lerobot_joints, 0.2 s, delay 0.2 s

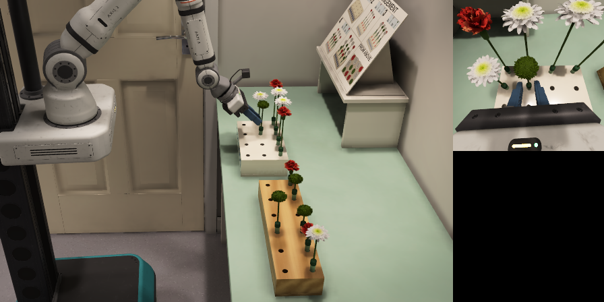R joints -8 40 127 10 -32 -3, 620 62 922, 71 1 -71, 2 -100 0, 24. Torso joints 582. Base. Camera 346 -1439 1750, 10 84 -53, 99 -11 2
{"j1.pos": -8.4, "j2.pos": 40.4, "j3.pos": 127.0, "j4.pos": 9.8, "j5.pos": -32.5, "j6.pos": -3.1, "grip.pos": 22, "t1.pos": 582.5, "forward.pos": 0.0, "left.pos": 0.0, "turn_left.pos": 0.0}

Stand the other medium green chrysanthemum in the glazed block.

{"j1.pos": -0.7, "j2.pos": 33.4, "j3.pos": 136.7, "j4.pos": 2.1, "j5.pos": -35.1, "j6.pos": -0.7, "grip.pos": 22, "t1.pos": 582.4, "forward.pos": -0.1, "left.pos": 0.0, "turn_left.pos": 0.0}
